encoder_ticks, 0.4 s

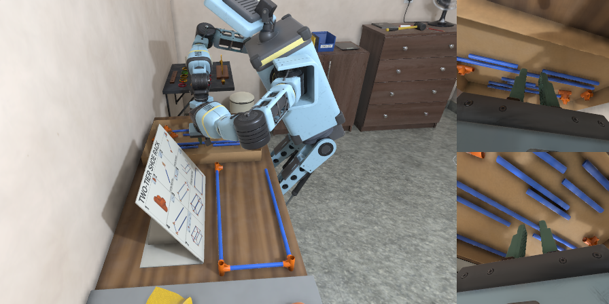R joints 135 3 -116 100 -76 63 -45, 418 32 106, -1 0 -100, -71 -71 1, 23. L joints 111 63 -99 124 -85 53 -33, 412 180 90, 1 -49 -87, 100 2 0, 22. Torso joints 392. Base. Camera 336 1304 770, -2 -83 -55, -100 5 -3
3582,2084,728,3191,1183,2768,1534,23,3306,2764,923,3454,1075,2653,1669,22,392,0,0,2048

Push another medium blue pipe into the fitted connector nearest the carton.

3582,2081,728,3188,1184,2770,1535,23,3305,2768,923,3454,1077,2652,1665,22,392,3,-16,2048
